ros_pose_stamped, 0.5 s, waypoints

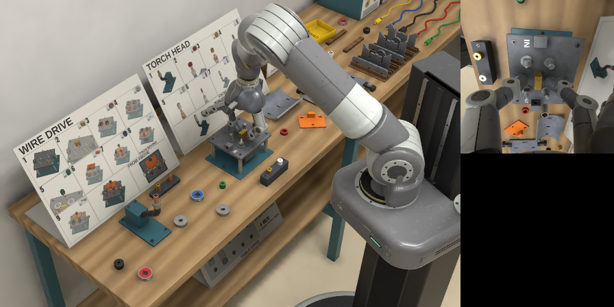R 139 -489 969, 2 -5 -100, 31 -95 6, 26, tips 0 -28 176, 30 124 158, 0 22 178, -30 124 158. Base. Camera 954 731 2221, -39 -62 -68, -85 53 0
pose: {position: {x: 0.1392, y: -0.4893, z: 0.9688}, orientation: {x: 0.987, y: 0.155, z: 0.004, w: 0.028}}
gripper: {position: 0.0265}
thumb: {thumb_x: 0.0000, thumb_y: -0.0280, thumb_z: 0.1759}
index: {index_x: 0.0303, index_y: 0.1240, index_z: 0.1575}
middle: {middle_x: 0.0000, middle_y: 0.0218, middle_z: 0.1778}
ring: {ring_x: -0.0303, ring_y: 0.1240, ring_z: 0.1575}
base: {forward: 0.0000, left: 0.0000, turn_left: 0.000}

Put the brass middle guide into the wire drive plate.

pose: {position: {x: 0.1387, y: -0.4893, z: 0.9938}, orientation: {x: 0.988, y: 0.155, z: 0.004, w: 0.028}}
gripper: {position: 0.0222}
thumb: {thumb_x: 0.0000, thumb_y: -0.0239, thumb_z: 0.1758}
index: {index_x: 0.0303, index_y: 0.1249, index_z: 0.1573}
middle: {middle_x: 0.0000, middle_y: 0.0215, middle_z: 0.1777}
ring: {ring_x: -0.0303, ring_y: 0.1249, ring_z: 0.1573}
base: {forward: 0.0001, left: 0.0000, turn_left: 0.000}
